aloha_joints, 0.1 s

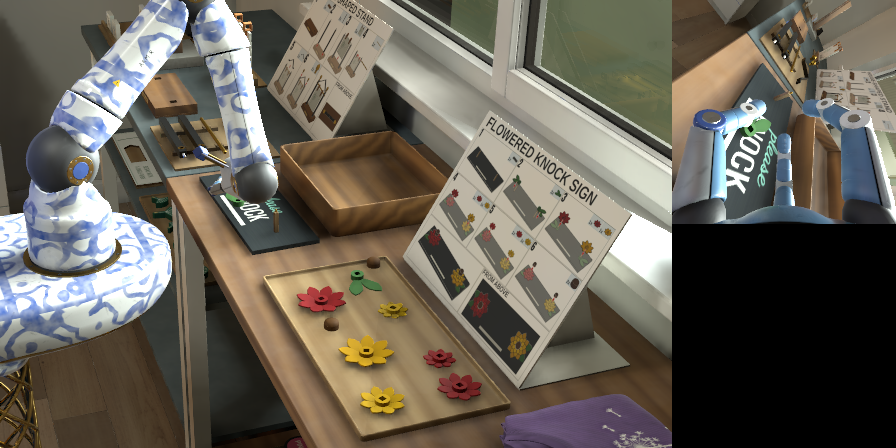R joints -19 42 -32 136 95 90 -110, 411 173 83, 19 92 -34, 89 -2 46, 48, tips 0 -32 147, 28 16 146, -28 16 147. Torso joints 473. Base. Camera -207 -1604 930, 38 81 -46, 91 -41 2
[-0.329, 0.729, -0.563, 2.373, 1.661, 1.576, -1.922, 0.34, 0.000, -0.032, 0.147, 0.028, 0.016, 0.146, -0.028, 0.016, 0.147, 0.473, 0.000, 0.000, 0.000]

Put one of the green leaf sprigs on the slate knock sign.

[-0.411, 0.652, -0.625, 2.311, 1.529, 1.459, -1.799, 0.34, 0.000, -0.032, 0.147, 0.028, 0.016, 0.146, -0.028, 0.016, 0.147, 0.473, 0.000, 0.000, 0.000]
